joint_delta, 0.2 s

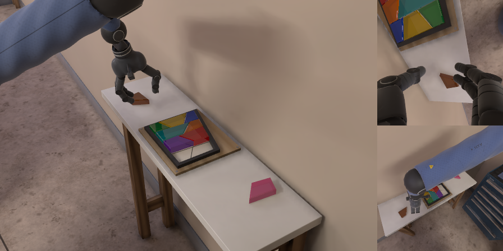R joints -9 121 4 132 -59 0 23, 575 -532 101, 29 -12 -95, -42 87 -24, 66, tips 0 -45 176, 15 43 178, -15 43 178. Torso joints 602. Base. Camera -515 -1110 820, 76 29 -58, 33 -94 -3

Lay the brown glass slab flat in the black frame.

R434533551492529500422501t500500500i500500500m500500500 B500500500
